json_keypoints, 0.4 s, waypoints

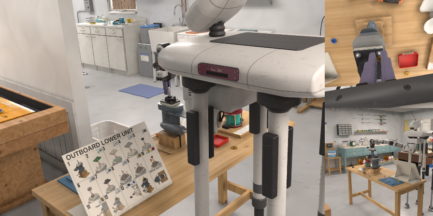R 791 -307 298, 0 0 -100, 20 -98 0, 9. Base. Camera -610 892 858, 73 -60 -33, -65 -75 -7
{"arm": {"points": [791.1, -306.8, 418.0, 787.9, -292.5, 298.0, 793.8, -321.2, 298.0]}, "base": [0.0, 0.0, 0.000]}

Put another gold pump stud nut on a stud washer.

{"arm": {"points": [790.9, -305.6, 403.2, 788.0, -292.4, 283.2, 793.3, -318.9, 283.2]}}
